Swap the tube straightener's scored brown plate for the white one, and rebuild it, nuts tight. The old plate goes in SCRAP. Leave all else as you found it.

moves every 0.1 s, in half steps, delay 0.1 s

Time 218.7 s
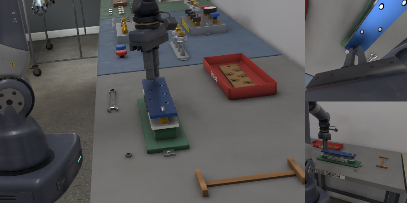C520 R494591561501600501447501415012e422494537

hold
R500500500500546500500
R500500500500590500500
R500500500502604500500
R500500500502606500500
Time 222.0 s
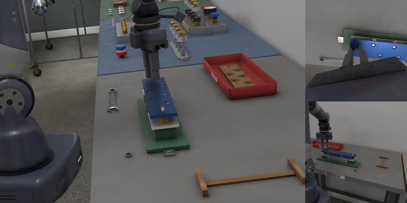C520 R494591562502600500547500412019e421493537

R500498498500410500500
R500500498500394500500
R500500498500392500500
R500500498500394500500
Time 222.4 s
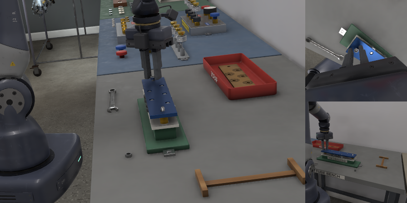C520 R494591561501600501590499456019e422494537

R498500500500394500500
R498500500500392500500
R498498498500392498500
R500498498500392498500
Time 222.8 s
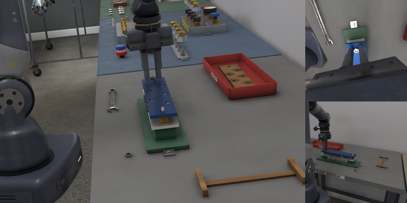C520 R494591562501600501594499534019e422494537

R500500498498392500500
R500500498498394500500
R500498500500392500500
R498498500500392500500
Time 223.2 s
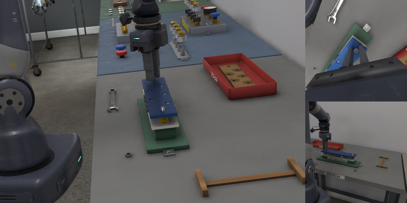C520 R494591561501600500540499592019e422494537

R498500498500394498500
R498500498500392498500
R500500498500394500500
R500500500498392500500
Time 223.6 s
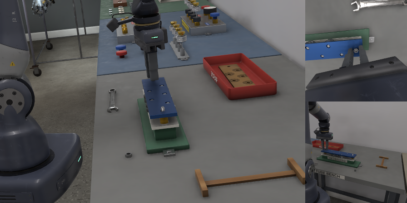C520 R494591562502600501462500592019e421493537

R500498498498392500500
R500498498500392500500
R500500498500394500500
R498500500500394498500
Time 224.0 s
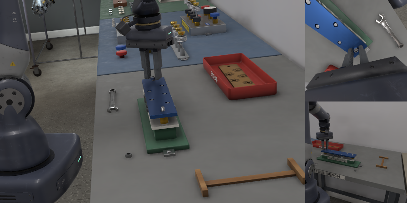C520 R494591561501600501407501536019e422494537

R498500500500392498500
R500498498500392500500
R500498498498394500500
R500500498500392498500
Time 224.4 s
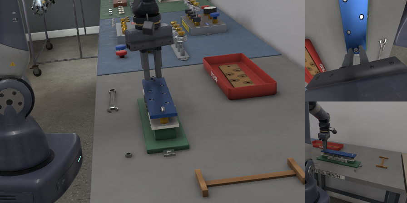C520 R494591561501600501409501458019e422494537

R498500498500400498500
R498500498500436500500
hold
R500498500
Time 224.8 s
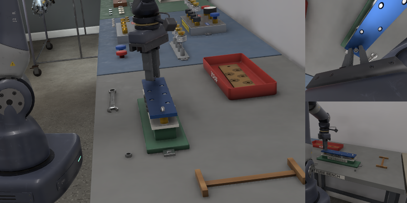C520 R494591561501600501447501415019e422494537

R500498500500500500481
hold
hold
hold
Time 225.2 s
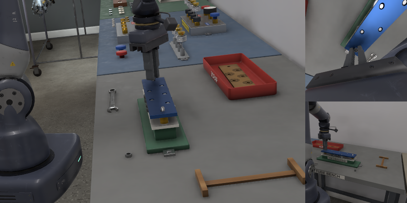C520 R494591561501600501447501415012e422494537

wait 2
R500500500500546500500
R500500500500590500500
R500500498502604500500
R500500498502608500500
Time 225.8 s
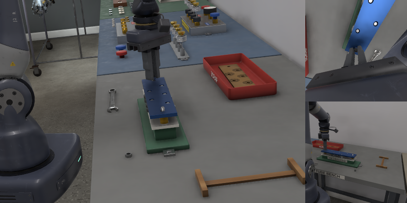C520 R494591562501600500423501436012e422494537

R500500498500608500500
R500500498500606500500
R500500498500608500500
R498500498500608500500
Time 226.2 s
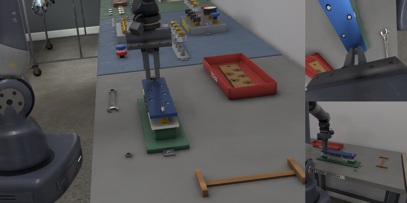C520 R494591562501600501401501511012e422494537

R498500498502608500500
R498500498502610500500
R498500498502608502500
R498500500502606502500
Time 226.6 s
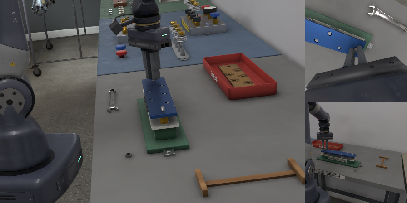C520 R494591561502600501440501580012e421493537

R498500500500608502500
R498500500500608502500
R498500500502608500500
R498500500502608500500
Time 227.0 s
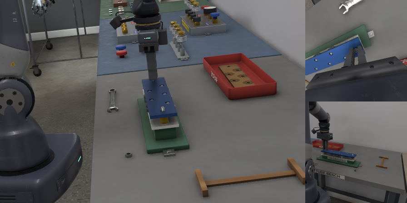C520 R494591561501600500515500599012e422494537

R498500500502608500500
R498500500502610500500
R498500500502608500500
R498500500502606500500
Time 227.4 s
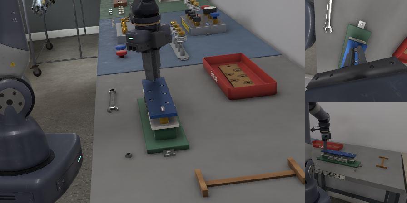C520 R494591561502600500582499557012e422494537

R498500500502608500500
R498500500502608500500
R500500500502608500500
R500500500502608500500
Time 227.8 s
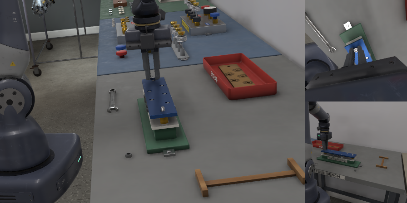C520 R494591561501600500598499481012e422494537

R500500500502610500500
R500500500502602500510
R500500500502562500507
hold
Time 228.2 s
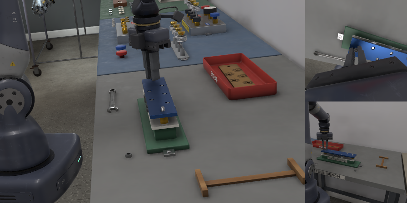C520 R494591561501600500556500417015e422494537

R498500500500504500500
hold
R500498498
R500498498
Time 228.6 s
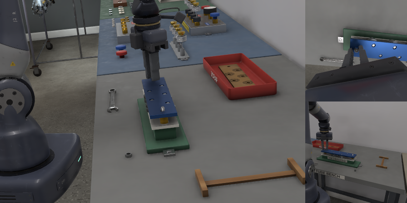C520 R494591562501600500547500412019e422494537

hold
hold
R500500498500454500500
R500500498500410500500
R500498498500394500500
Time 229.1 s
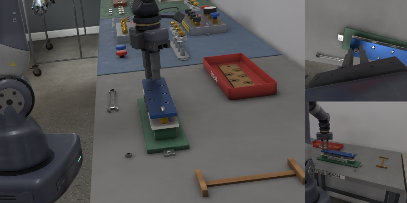C520 R494591561501600501565500424019e422494537

R498498500500392500500
R498500500500390498500
R498500498500392498500
R500498498500392500500
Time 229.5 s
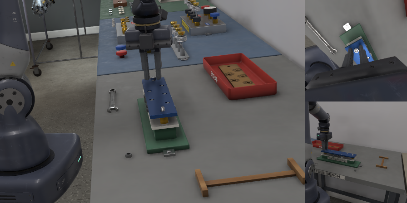C520 R494591562502600501600499495019e422494537

R500498498500394500500
R500500498500394500500
R498500498498392498500
R500500500498392498500
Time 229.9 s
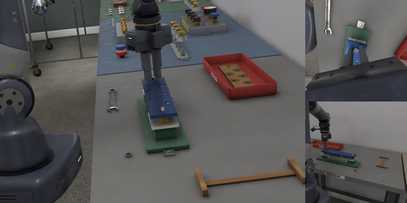C520 R494591561501600501573499568019e422494537

R500500500500392500500
R500500498500392500500
R498498498500392500500
R498498498500392500500
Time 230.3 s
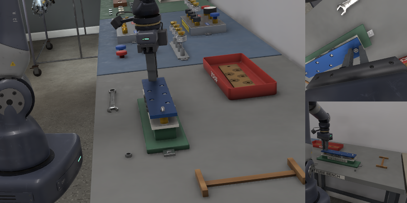C520 R494591561501600501501499600019e422494537

R500500500500392500500
R500500498498392498500
R500498498498392498500
R498498500500394500500
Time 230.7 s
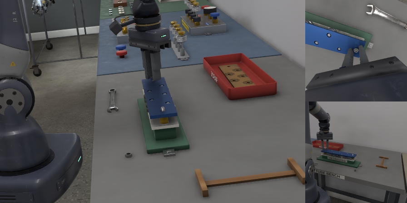C520 R494591561501600500429501570019e422494537

R498500500500392500500
R500500498500390500500
R500500498500392498500
R500500498500392498500
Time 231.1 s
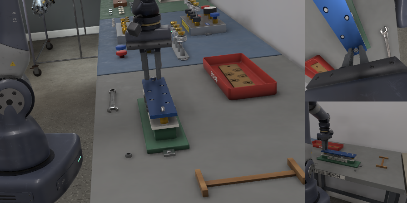C520 R494591562501600501400501498019e422494537

R498498498498392498500
R500498498498392500500
R500500500500400500500
R500500500500438500500
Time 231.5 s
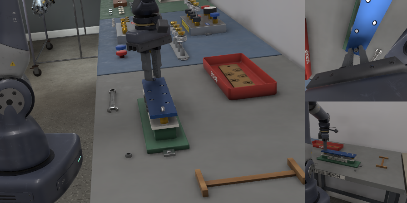C520 R494591561501600500433501426019e422494537

hold
hold
R498500498500500500481
hold
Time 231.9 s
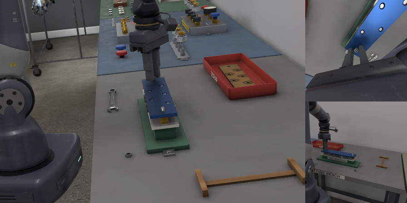C520 R494591562501600500447501415019e422494537

hold
hold
hold
hold
R500498500502544500500
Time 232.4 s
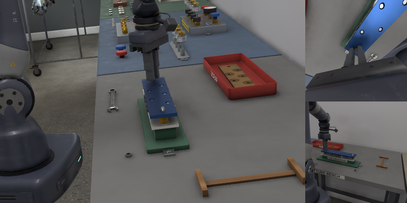C520 R494591561501600500447501415012e422494537

R500498500502590500500
R500498500500608500500
R500498500500606500500
R500498498502608500500
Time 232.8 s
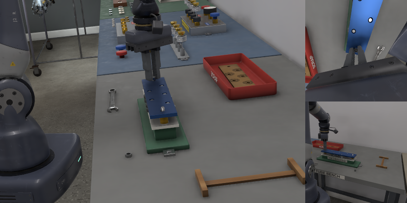C520 R494591561501600500412501453012e422494537

R500498498502610500500
R500498498500608500500
R500498500500608500500
R498498500502608500500
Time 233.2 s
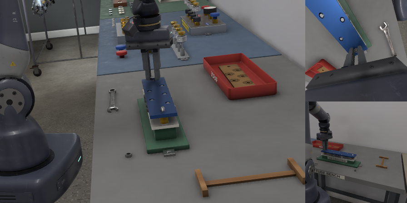C520 R494591561501600500405501531012e422494537

R498498500502608500500
R498498500502606502500
R498498500502608502500
R498498500502608500500
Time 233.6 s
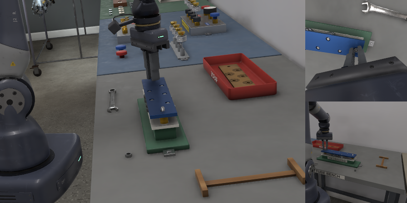C520 R494591561501600500456500590012e422494537

R498498500502608500500
R498498500502608500500
R498498500502608500500
R498498500502608500500
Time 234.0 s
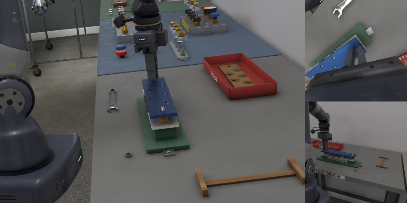C520 R494591561502600500535499594012e422494537

R498498500502608500500
R498498500502608500500
R498498500502606500500
R498498500502606500500
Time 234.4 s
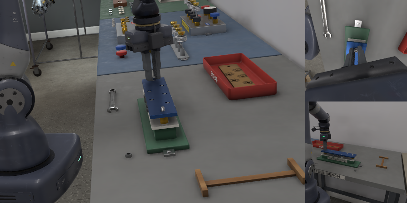C520 R494592561501600500592499539012e422494537

R500498500502606500500
R500498500502606500500
R500498500502608500500
R500498500502608500500
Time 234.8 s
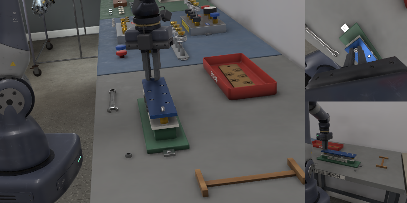C520 R494592561501600500592499462012e422494537

R500498500502602500510
R500498500502566500507
hold
hold
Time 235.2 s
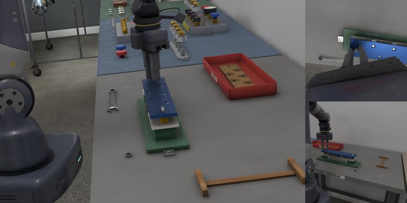C520 R494591562501600501548500412019e422494537

hold
hold
R498500498500456500500
R498500498500410498500
R500500500500394498500
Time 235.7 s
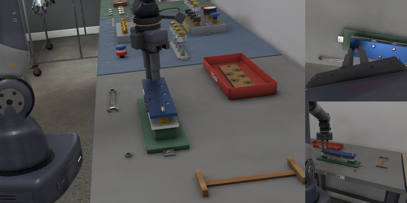C520 R494591561501600501558500419019e422494537

R500500500498392500500
R500500498498392500500
R498498498500392500500
R498498498500394500500
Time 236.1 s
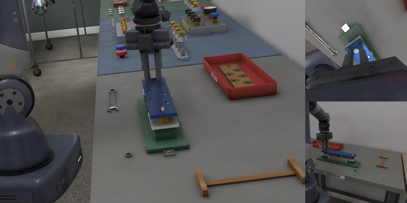C520 R494592562501600500599499485019e422494537

R500500500500394498500
R500500500500392498500
R498498498500390500500
R498498498500392500500
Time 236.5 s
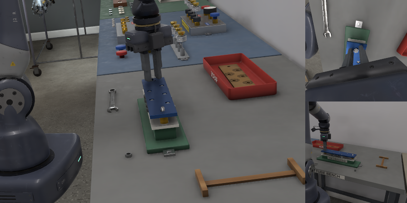C520 R494592562502600501580498560019e422494537

R500500498500394500500
R500500498498392500500
R500500500498394498500
R500498500500394498500
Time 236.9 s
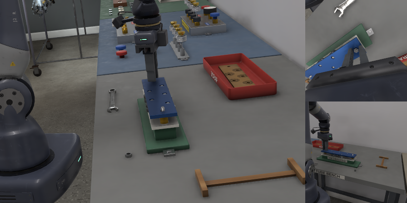C520 R494592561501600501511499599019e422494537

R498498498500392500500
R498500498500392500500
R500500498498392500500
R500500498498392500500
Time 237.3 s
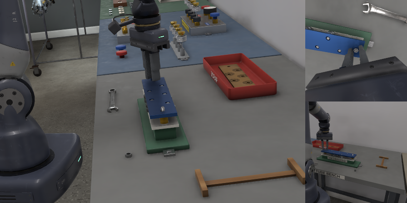C520 R494592562501600501436500577019e422494537

R500498500500392500500
R500498500500394500500
R498500498500392498500
R498500498500392498500
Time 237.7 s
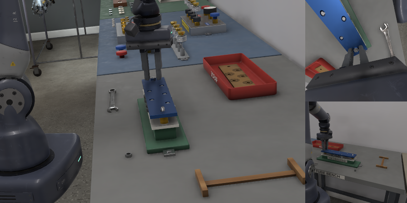C520 R494591562501600501400501507019e422494537

R500498498500392500500
R500498500500394500500
R500500500500400498500
R498500498500438498500
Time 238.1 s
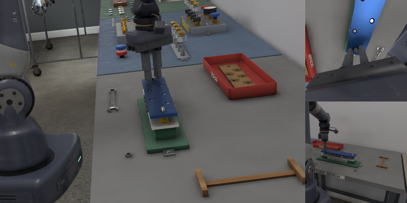C520 R494591562501600501426501433019e422494537

R498500498500476500500
hold
R500498498500500500481
R500498498
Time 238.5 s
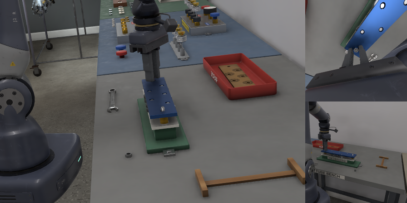C520 R494592562501600501448501415019e422494537

hold
hold
hold
hold
R500500500500546500500
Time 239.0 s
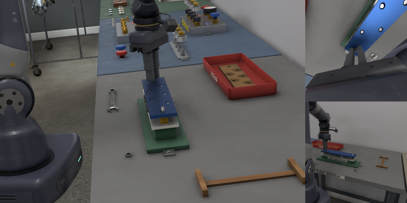C520 R494592561501600501447501415012e422494537

R500500500500590500500
R500500500500606500500
R500500500500606500500
R500500500502606500500
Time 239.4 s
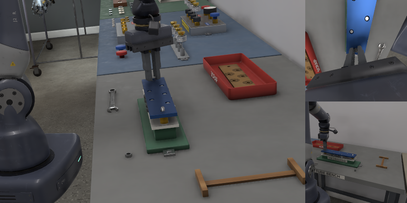C520 R494592561501600500408501462012e422494537

R500500500502608500500
R500500498502608500500
R500500498502610500500
R498500500502608500500
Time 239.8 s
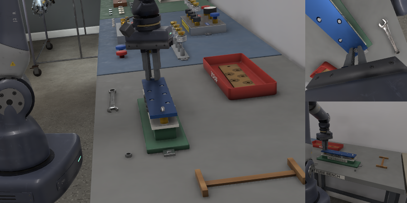C520 R494592561502600501409501541012e422494537

R498500500500606502500
R498500500502608502500
R498500500502608500500
R498500500502608500500
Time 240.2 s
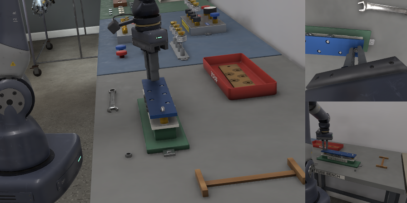C520 R494592561502600500466500594012e422494537

R498500500502608502500
R498500500502608502500
R498500500502608500500
R498500500502608500500
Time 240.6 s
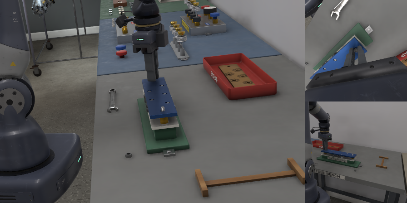C520 R494592561501600500544499590012e422494537

R498500500502606500500
R498500500502608500500
R498500500502606500500
R498500500502608500500
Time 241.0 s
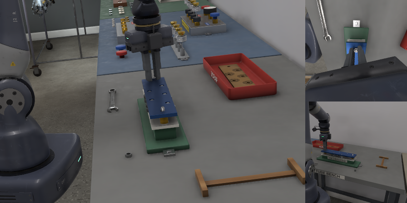C520 R494592561502600500595499531012e422494537

R500500500502608500500
R500500500502608500500
R500500500502608500500
R500500500502608500500
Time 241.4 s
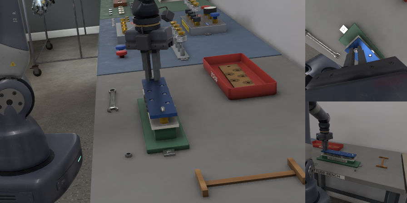C520 R494592561501600500588499452012e422494537

R500500500502600500510
R500500500502564500507
hold
hold
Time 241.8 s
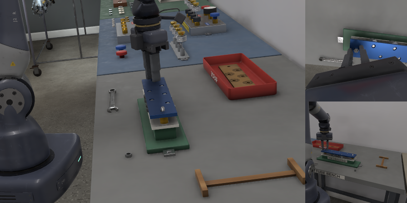C520 R494592562501600501547500412019e422494537

R498498498500500500500
hold
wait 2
R500500500500454500500
R500500500500410500500
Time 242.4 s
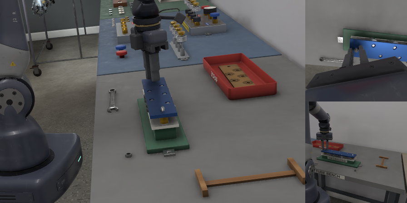C520 R494592561501600501550500414019e422494537

R500500498500394500500
R500498498500392498500
R500498498500392498500
R498500498498394500500
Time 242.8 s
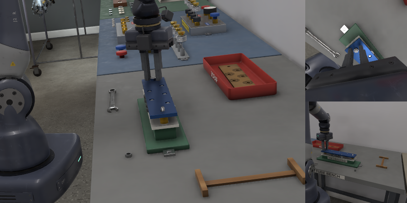C520 R494592562502600501597499475019e422494537

R498500498498392500500
R500498500500392500500
R500498500500392500500
R500500498500392500500
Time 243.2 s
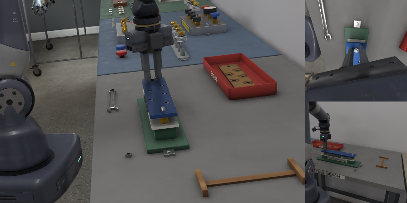C520 R494592562501600501585499552019e422494537

R498500498500390500500
R498500498500392498500
R498498500500394498500
R500498500500394500500
